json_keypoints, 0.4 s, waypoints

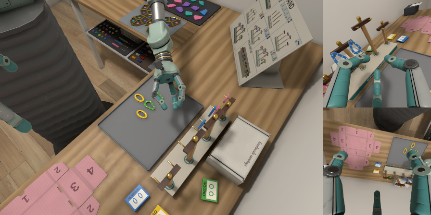R 452 23 436, 0 0 -100, 0 100 0, 142, tips 0 -82 147, 71 41 147, -71 41 147. L 458 376 143, 89 -31 -33, -27 -95 17, 39, tips 0 28 147, 24 -14 147, -24 -14 147. Base. Camera 742 191 690, -46 23 -86, 50 87 -3
{"right": {"points": [452.7, 22.9, 555.6, 452.5, -58.4, 435.7, 452.5, 103.7, 435.4], "thumb": [0.0, -81.8, 146.7], "index": [70.7, 40.8, 146.7], "middle": [-70.7, 40.8, 146.7]}, "left": {"points": [351.0, 413.9, 182.8, 449.6, 348.1, 147.6, 465.8, 404.1, 137.9], "thumb": [0.0, 27.8, 146.7], "index": [24.0, -13.6, 146.9], "middle": [-23.6, -13.6, 146.8]}, "base": [0.0, 0.0, 0.000]}

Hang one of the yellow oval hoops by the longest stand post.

{"right": {"points": [452.7, 23.1, 555.6, 452.4, -58.3, 435.8, 452.3, 103.8, 435.4]}, "left": {"points": [337.4, 423.8, 194.4, 399.2, 338.5, 129.8, 435.4, 385.1, 130.0], "index": [23.8, -13.7, 146.9], "middle": [-23.5, -13.5, 146.8]}, "base": [0.1, -0.1, 0.000]}
